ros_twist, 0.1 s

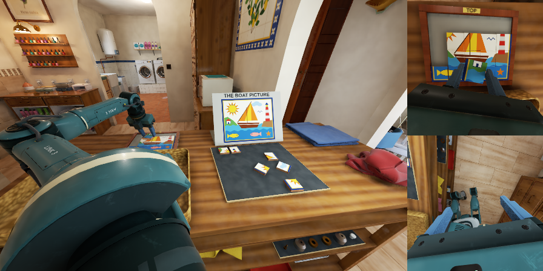R 357 -214 398, 0 0 -100, 0 -100 0, 110. L 174 751 98, 22 25 -94, 75 -66 1, 49. Base. Head 57 30. Camera 79 76 444, 47 73 -50, 84 -55 0

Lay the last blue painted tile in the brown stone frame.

right_twist: {linear: {x: 0.000, y: 0.000, z: 0.000}, angular: {x: 0.00, y: 0.00, z: 0.00}}
right_gripper: {position: 0.110}
left_twist: {linear: {x: -0.178, y: 0.167, z: -0.071}, angular: {x: -0.01, y: 0.02, z: 0.45}}
left_gripper: {position: 0.043}
cmd_vel: {linear: {x: 0.000, y: 0.000}, angular: {z: 0.00}}
head: {pan: 0.00, tilt: 0.00}
